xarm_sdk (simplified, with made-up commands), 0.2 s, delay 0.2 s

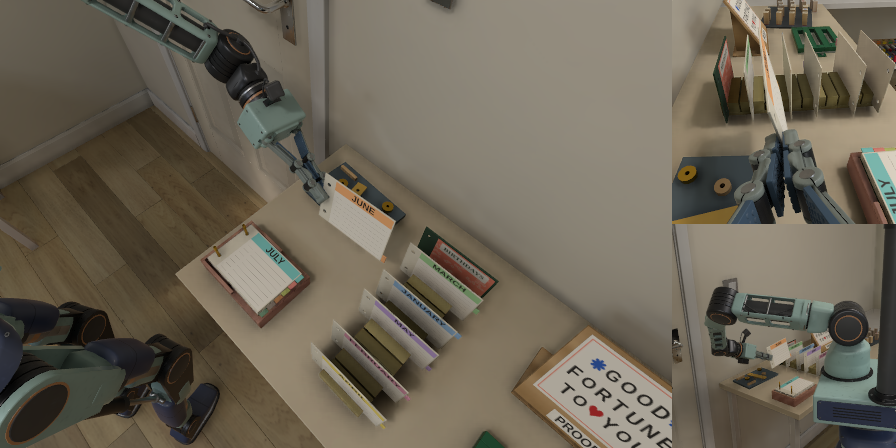R 420 -425 136, -43 -78 -46, -90 37 23, 2. Base. Camera 56 -579 676, 49 17 -86, 35 -94 2
arm.set_servo_cartesian([419.9, -425.2, 135.6, 153.7, -59.3, -89.3])
arm.set_gripper_position(10)
base.move(0.0, 0.0, 0.0)

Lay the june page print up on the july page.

arm.set_servo_cartesian([394.5, -388.2, 130.6, 126.8, -49.9, -66.1])
arm.set_gripper_position(0)
base.move(-0.1, -0.1, 0.0)
